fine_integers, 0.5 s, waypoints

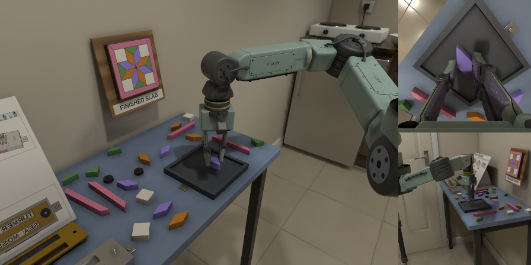R 612 133 65, 1 0 -100, 48 88 0, 24. Base. Camera 123 537 486, 71 -51 -48, -58 -82 2
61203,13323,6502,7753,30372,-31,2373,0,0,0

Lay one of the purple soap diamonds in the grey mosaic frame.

60747,14005,6325,7832,30383,8,1747,-3,1,0
